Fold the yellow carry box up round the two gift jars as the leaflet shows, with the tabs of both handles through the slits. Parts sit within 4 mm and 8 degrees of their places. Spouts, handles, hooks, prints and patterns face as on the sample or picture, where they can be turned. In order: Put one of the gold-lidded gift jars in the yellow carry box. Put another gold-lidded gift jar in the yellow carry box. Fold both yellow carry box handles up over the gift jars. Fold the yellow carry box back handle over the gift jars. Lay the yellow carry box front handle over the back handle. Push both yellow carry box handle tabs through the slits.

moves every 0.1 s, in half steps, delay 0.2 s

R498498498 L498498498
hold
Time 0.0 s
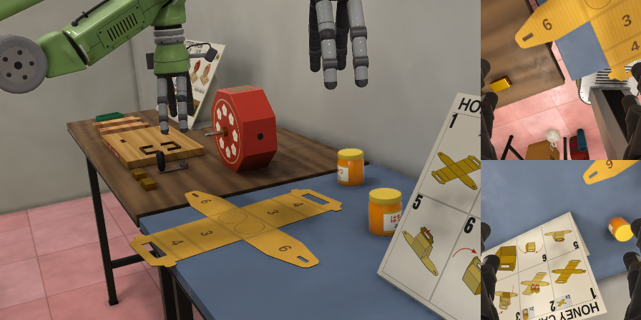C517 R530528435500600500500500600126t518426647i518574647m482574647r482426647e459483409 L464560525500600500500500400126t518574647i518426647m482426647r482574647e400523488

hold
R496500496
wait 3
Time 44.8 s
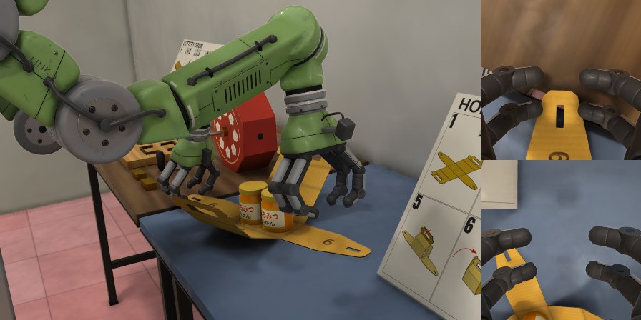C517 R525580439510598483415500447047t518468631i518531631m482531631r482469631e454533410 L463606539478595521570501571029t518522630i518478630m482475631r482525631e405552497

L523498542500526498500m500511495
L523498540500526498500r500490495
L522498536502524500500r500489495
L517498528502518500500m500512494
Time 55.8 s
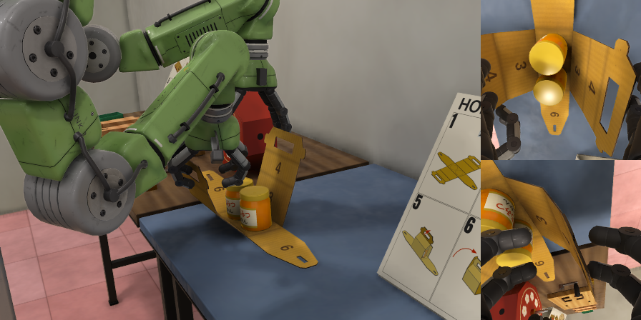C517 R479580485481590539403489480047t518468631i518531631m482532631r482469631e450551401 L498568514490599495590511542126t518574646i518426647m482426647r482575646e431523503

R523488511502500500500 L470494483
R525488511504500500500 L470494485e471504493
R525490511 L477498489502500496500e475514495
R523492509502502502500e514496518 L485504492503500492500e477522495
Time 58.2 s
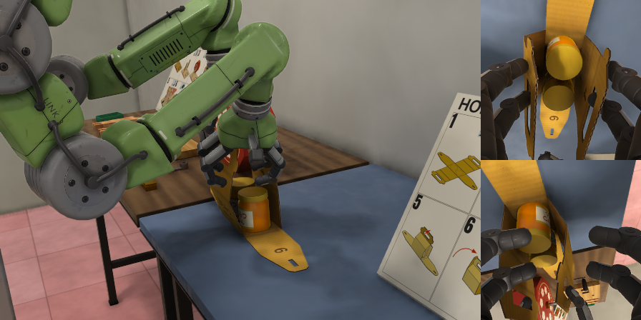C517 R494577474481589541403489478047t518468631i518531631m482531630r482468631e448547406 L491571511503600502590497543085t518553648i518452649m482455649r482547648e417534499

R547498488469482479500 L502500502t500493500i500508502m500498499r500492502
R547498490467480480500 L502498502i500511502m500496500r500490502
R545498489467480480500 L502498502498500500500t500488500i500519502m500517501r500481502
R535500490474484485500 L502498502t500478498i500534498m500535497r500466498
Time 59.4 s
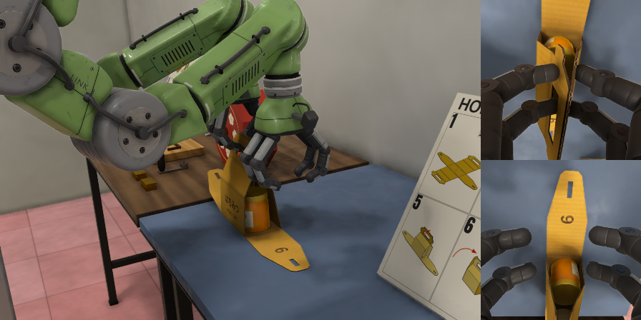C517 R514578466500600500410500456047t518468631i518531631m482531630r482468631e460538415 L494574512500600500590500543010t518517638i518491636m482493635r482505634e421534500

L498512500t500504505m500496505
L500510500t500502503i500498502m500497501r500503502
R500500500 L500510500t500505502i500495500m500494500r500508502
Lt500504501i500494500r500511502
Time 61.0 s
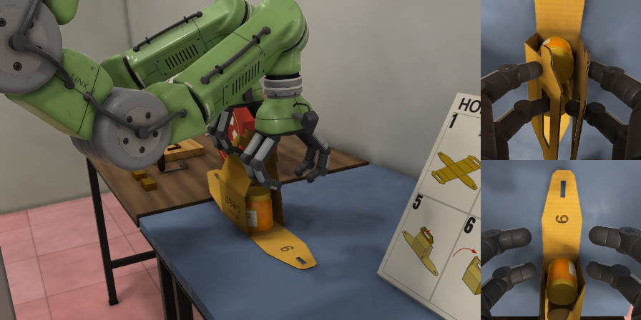C517 R514578466500600500410500456047t518468631i518531631m482531630r482468631e460537415 L495575512500600500591500541037t518529647i518476643m482484640r482513635e422534500

Lt500479497i500528489m500542477r500464480
L500496500t500476497i500527489m500528481r500476485
Lt500511498i500485496m500494502r500506502
Lt500506489i500478495m500470500r500522500
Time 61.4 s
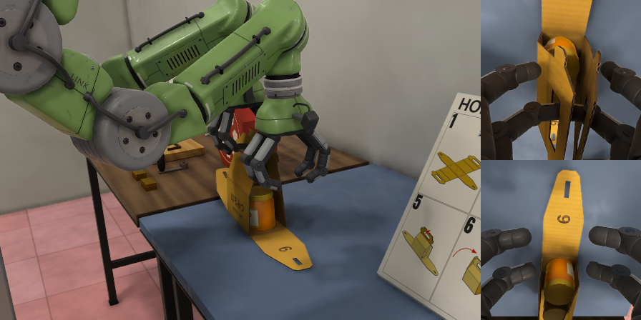C517 R514578466500600500410500456047t518468631i518531631m482531630r482468631e460537415 L496576512500600500592500538044t518540647i518480639m482497630r482507630e423535500

Lt500502481i500476495r500522500
Lt500491485i500491496r500522499
Lt500493492i500498499r500513499
Lr500506500
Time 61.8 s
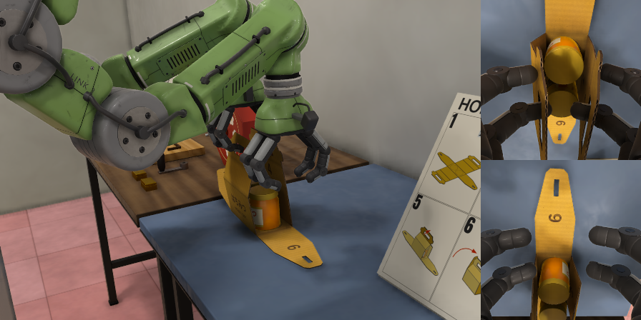C517 R514578466500600500410500456047t518468631i518531631m482531630r482468631e460537415 L496575512500600500592500538053t518539637i518470631m482478631r482522631e423534500

Lt500497500m500499500r500501500
hold
hold
Lt501499500
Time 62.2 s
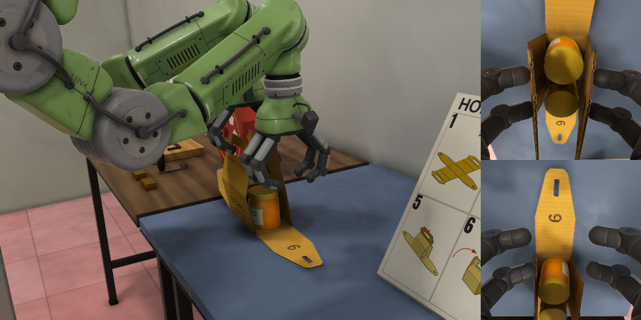C517 R514578466500600500410500456047t518468631i518531631m482531630r482468631e460537415 L496575512500600500592500538049t518532630i518467630m482468630r482533630e423534500

R498498502502500502500
R497496510506502503500 L498500498
R496492521515504506500 L498502498
R494486533525508509500 L498504500
R493484541532508512500
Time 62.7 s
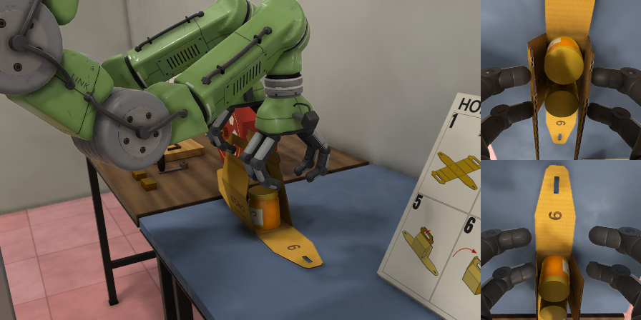C517 R514578467499600502410500457047t518468631i518531631m482531630r482468631e460538415 L496575512500600500592500538048t519531630i518467630m482468630r482533630e423534500

R491486543532508514500e506514503 Lt500500501
R489488544528506513500e506514503 Lt500501501e500498500
R485492544521504508500
R481494545515502506500 Lt499501501
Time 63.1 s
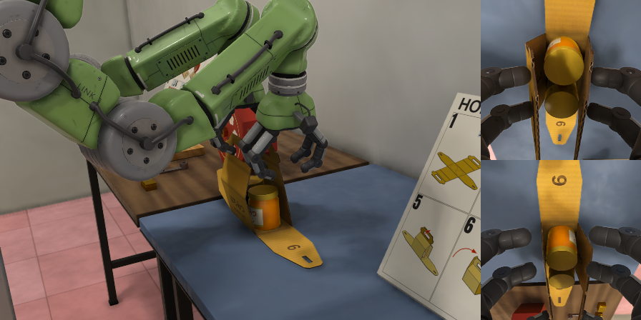C517 R512575476491597523407500462047t518468631i518531631m482531630r482468631e462541416 L496576512500600500592500538047t519531630i518468630m482468630r482533630e423535501

R479496547513500505500 Lt499501501
R480496549513500505500 Lt499501501
R480498549513500505500 Lt499500501
R483498542510500503500m500501501 Lt499503507i500495507m500495507r500505507
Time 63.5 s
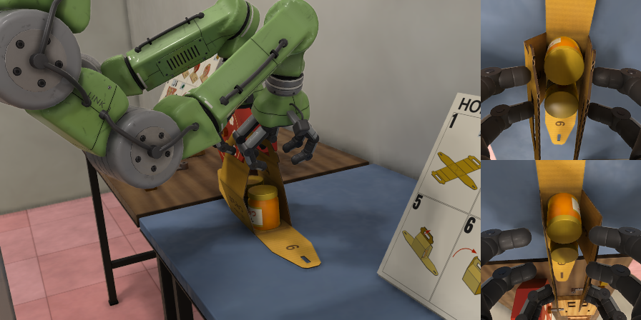C517 R509574486486593535407500464047t518468631i518531631m482531630r482468631e463544418 L496576512500600500592500538049t518532631i518468630m482468630r482533630e423535500

R487498530508500503500 Lt500509515i500489515m500489515r500510515
R490498517 L496498500t500516515i500486515m500486515r500513515
L496500502t500519509i500483509m500484509r500516509
R498498500 Lt501521502i500478504m500481504r500517504
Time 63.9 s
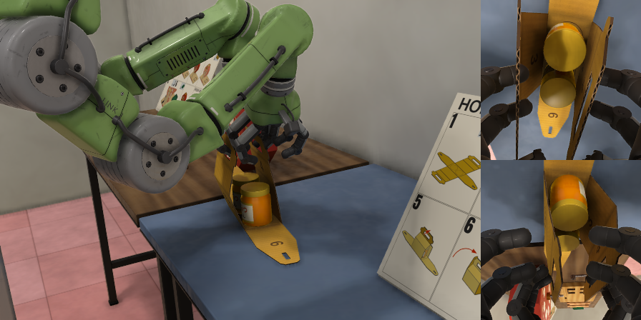C517 R505573495484590541407500463047t518468631i518531631m482532631r482468631e465547420 L496576513500600500592500538058t517536639i518462637m482462637r482538637e423535500

L498500502t501524498i500471500m500477500r500518501
L496500502t501521497i500467496m500473497r500519500
L496498502t500512499i500471493m500474494r500516499
L496498500m500483495
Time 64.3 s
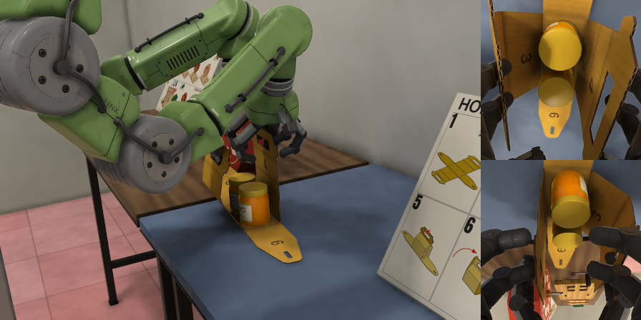C517 R505573496483589542407500464047t518468631i518531631m482532631r482468631e465547420 L496576513500600500592500538105t518562648i518442648m482439647r482558647e423535501

L496498500500500502500r500504500
Li500495498m500497499
L498498502i500499500m500501501
Li500501501m500503502
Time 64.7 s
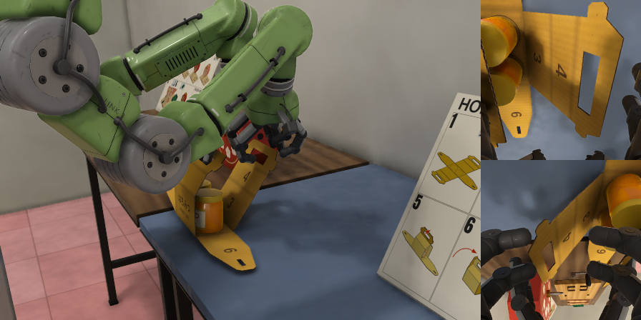C517 R505573496483589542407500464047t518468631i518531631m482532631r482468631e465547420 L495576514501600500592499538126t518575647i518417643m482416643r482574646e422535501

Li500503501m500505502
Li500504501m500506502
Li500504501m500506501
Li500502500m500505500
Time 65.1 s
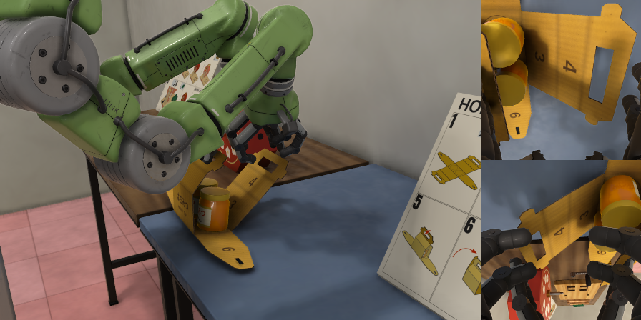C517 R505573496483589542407500464047t518468631i518531631m482532631r482468631e465547420 L495576514500600500592500538126t518575647i518419645m482419645r482574647e422535501

Li500501500
Li500500499m500502500
Li500500499m500502501
hold
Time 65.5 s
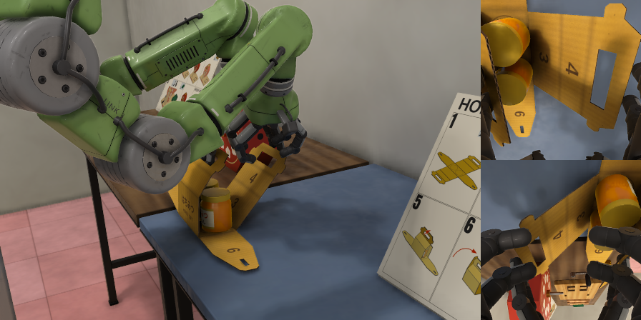C517 R505573496483589542407500464047t518468631i518531631m482532631r482468631e465547420 L495576514500600500592500538126t518575647i518425647m482425646r482574646e422535501

hold
Li500499500
Lm500501501
R501500490498500498500
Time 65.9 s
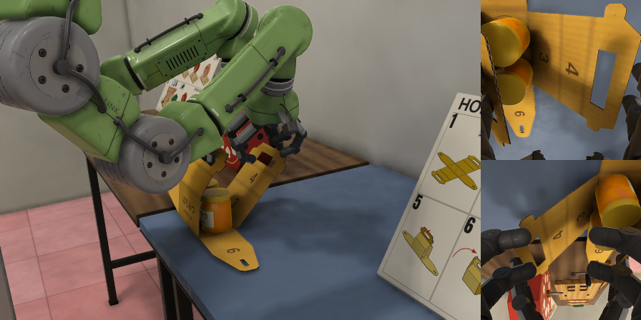C517 R505573496483589542407500464047t518468631i518531631m482532631r482468631e465547420 L495576514500600500592500538126t518575647i518426646m482426646r482574646e422535501

R503502475491500495500
R505506453483498492500 L498494498m500501501
R506510431475498491500 L498490498i500498500
R503518421468498488500 L494486497
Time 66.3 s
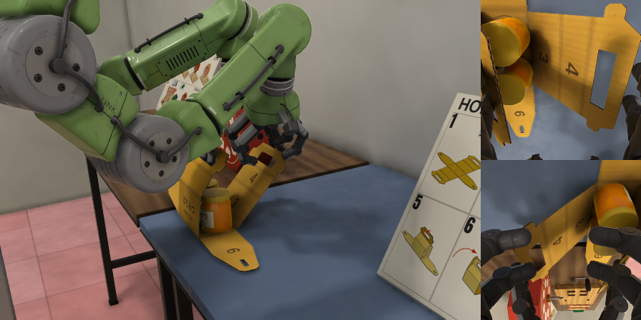C517 R506574493485591538407500463047t518468631i518531631m482532631r482468631e464546419 L495576514500600500592500538126t518575647i518427647m482427647r482574646e422535501

R495526422466498486500 L491480495
R483538425466500486500 L485482492500502500500
R473546429466500486500 L475486489i500497499m500499500
R470552431466500488500 L468492488
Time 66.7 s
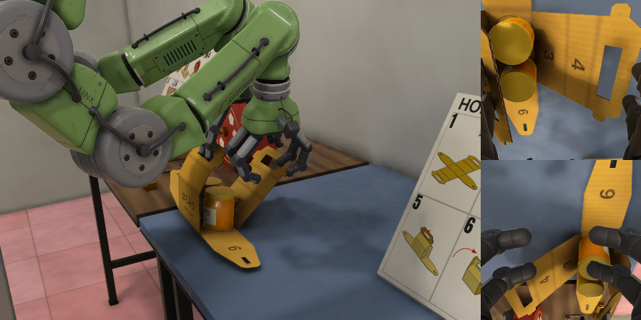C517 R506579476493598517407500462047t518468631i518531631m482532631r482468631e460543415 L494573513500600500592500538126t518574647i518427647m482427647r482574646e422533500

R470552433466500488500 L466494486
R473552441471500489500 L468498488i500496498m500499499
R478550452479500490500 L475498491m500498499
R483550462485500494500 L485500494m500497498
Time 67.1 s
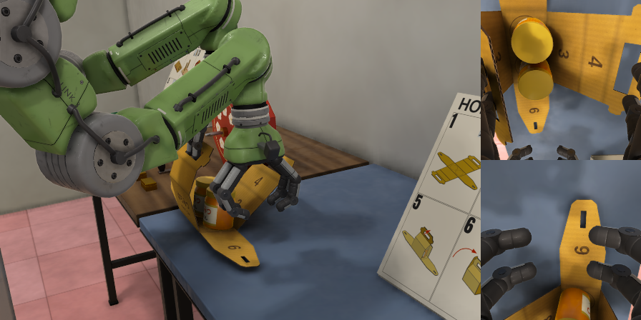C517 R500590461503600493407500462047t518468631i518531631m482532631r482468631e453542407 L488572511501600500593499538126t518574647i518427648m482428648r482574646e416532499

R486552467489500495500 L494500497i500495497
R489544477492500497500 Li500495497
R490530485 Lm500497499
R493516491498498498500 Li500495498
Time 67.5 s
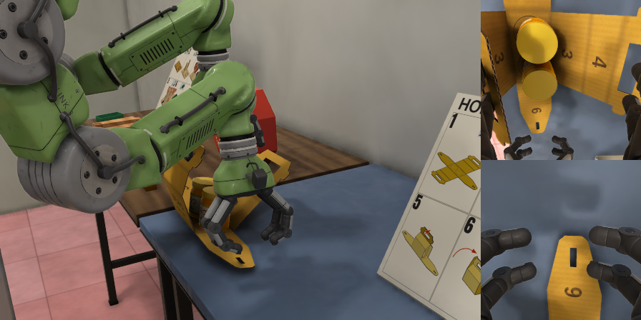C517 R497601452507598482407500463047t518468631i518531631m482532631r482468631e450545401 L485572510501600500593499538126t518574647i518427647m482427647r482574646e412532499

hold
R500500498500500500500
Li500496499
hold
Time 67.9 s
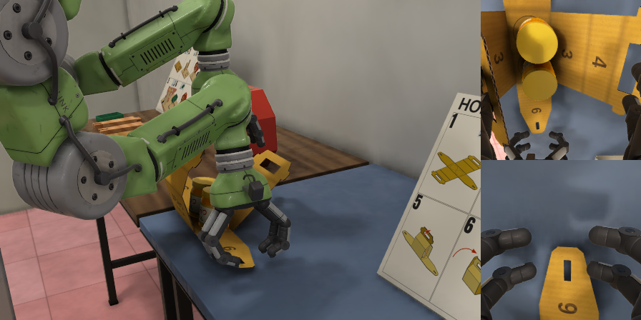C517 R496604451508598481408500462047t518468631i518531631m482532631r482468631e449546399 L485572510501600500593499538126t518574647i518426646m482426646r482574646e412532499

R497488506504500502500
R494472515508500503500 L500502500
R491448525515500506500 L502504500
R488428538523500509500 L502506502i500497499
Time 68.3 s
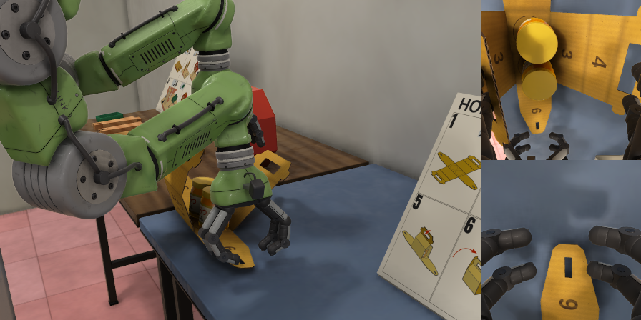C517 R496602452507598483407500462047t518468631i518531631m482532631r482468631e449546399 L485572510501600500593499538126t518574647i518426646m482426646r482574646e412532499

R487416544527500511500 L504506502m500499500
R487416544528500513500 L504506502
R484424550528500513500 L504506502
R481438559530498515500 L504506502
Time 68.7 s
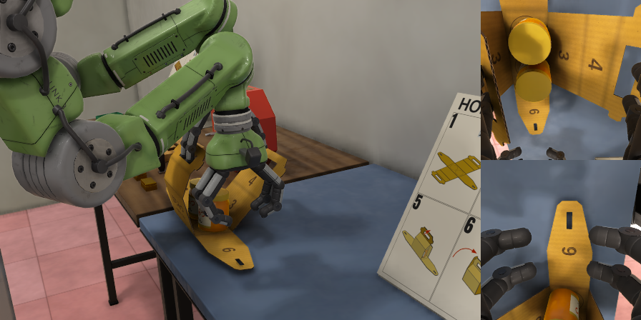C517 R494587460501600500407500462047t518468631i518531631m482532631r482468631e449543400 L486573510500600500593500538126t518574647i518425646m482425646r482574646e413533499

R478450567530494515500 L504506502
R478460569530492513500 L502504502i500498499
R478472567525492511500 Lm500500499
R477486561519494510500 Lm500501500
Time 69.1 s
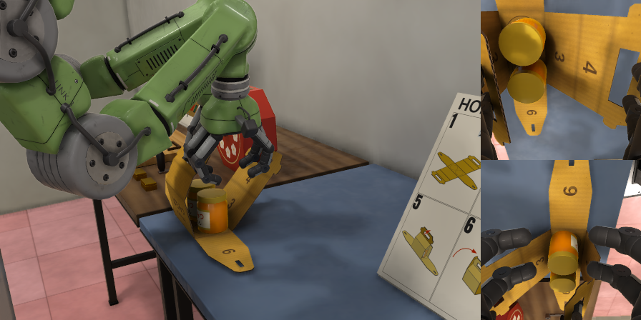C517 R489574474490597521409500460047t518468631i518531631m482532631r482468631e451542404 L488575511500600500593500538126t518574647i518425646m482425646r482574646e414534499

R482500550513498505500 Lm500499500
R487510540 Lm500499500
R493514527
R501516512
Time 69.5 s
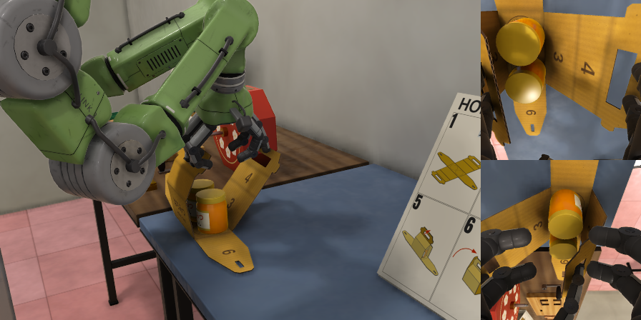C517 R485572487485594532410500457047t518468631i518531631m482532631r482468631e455546409 L488575511501600500593499538126t518574647i518426647m482426647r482574646e414534499

R504514504
R504510502
R502506500
L498494498
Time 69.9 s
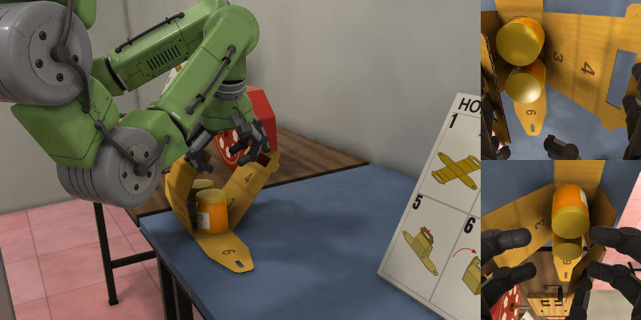C517 R486575490485593532410500457047t518468631i518531631m482532631r482468631e457548411 L488575511501600500593499538126t518574647i518426647m482426647r482574646e414534499

L498490498m500499500
R498500498m500499500 L498484498i500497499
Rm500499500 L498482498
L496480498i500496499
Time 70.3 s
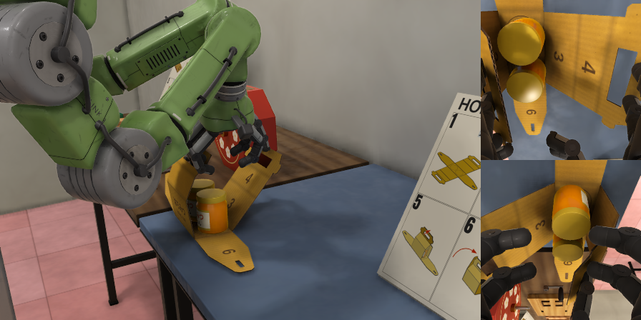C517 R486576490485593532410500457047t518468631i518531631m482532631r482468631e457548411 L488574511501600500593499538126t518574647i518427647m482427647r482574646e414534499

L494478499m500495498
L492472501i500499499m500496498
R498498500500498500500 L494474503i500502500m500499499
Re502496502 L494480503m500501500e504492502
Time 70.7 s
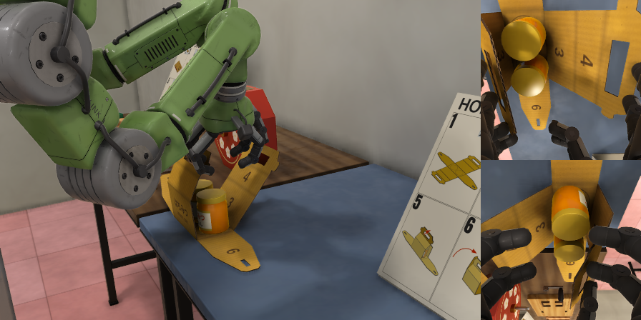C517 R486576490485593532410500457047t518468631i518531631m482531630r482468631e457548411 L487570511501600500593499538126t518574647i518423646m482425647r482574646e414531499

R500500500500500500500 L496488500
R500500498
hold
hold
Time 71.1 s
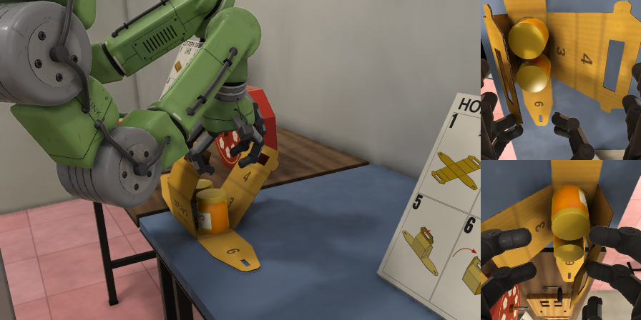C517 R486576490484593532410500456047t518468631i518531631m482532631r482468631e457548411 L486566511500600500593500538126t518574647i518425646m482425646r482574646e414529499

L498498500t500499500i500502500m500501500r500499500
L493494507t500493500i500507500m500507500r500494500
L486490516t500488500i500512500m500512500r500488500
L473488531502500502500t500489500i500513500m500512500r500488500
R496500498 L461488547504498502500t500491500i500512500m500511500r500489500
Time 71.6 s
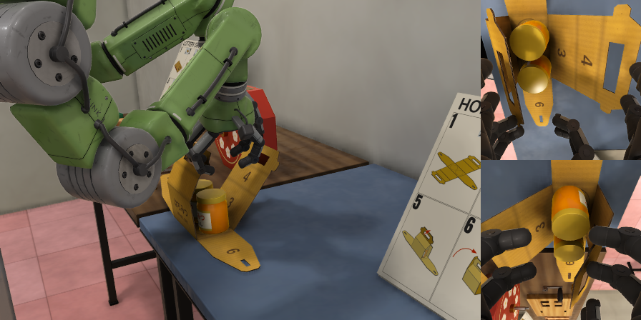C517 R486576490484593532410500456047t518468631i518531631m482532631r482468631e457548411 L485565512500600500593500538124t518570647i518430646m482430647r482570647e414529499

R489500495 L451496560506496503500t500494500i500505500m500510500r500490500
R481498492500502500500 L441508565509494505500t500495500i500506500m500505500r500496500
R470498485500504500500 L439522562511494505500t500495500m500504500r500496500
R459500479498506498500 L440536555515496506500t500502500i500507500m500505500r500495500
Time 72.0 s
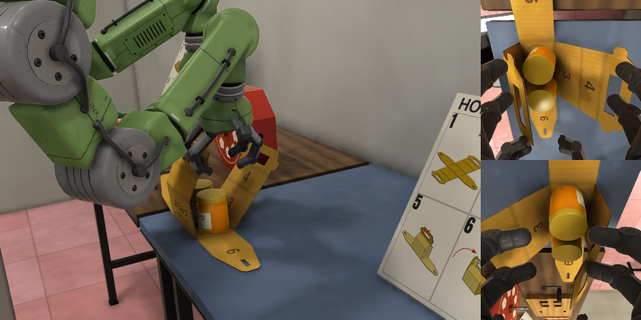C517 R485576489484593532410500456047t518468631i518531631m482531631r482468631e456548410 L477564523498600503592500539100t518558647i518443646m482444647r482556647e410528499

R453502473492512497500 L446556537517498508500t500492501i500520500m500521500r500479500
R452502469488516497500 L454574520519500508500t500499500i500501500m500501500r500499500
R458504465485516496500 L463580508519500508500t500493500i500506501m500505500r500494500e458542485
R465506460485514494500 L470578502517500508500t500501499i500491500m500490500r500510500
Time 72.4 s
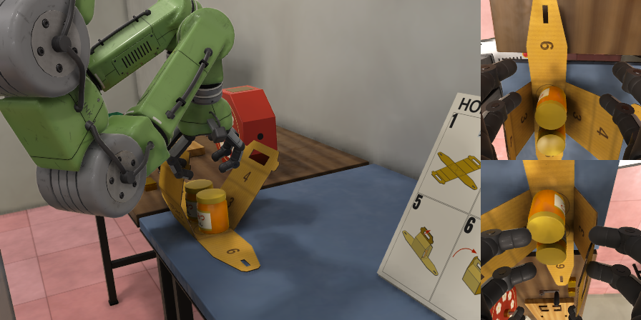C517 R476576485488595530407500463047t518468631i518531631m482531631r482468631e454548404 L465574534494599513591500542083t518554648i518455647m482455647r482545647e404536496

R474508453483508494500 L481572492513500507500r500506499
R490512447479502494500 L494562483508500503500
R516520448477496493500 L500546484504500502500
R538530449475492491500 L501530490r500501500
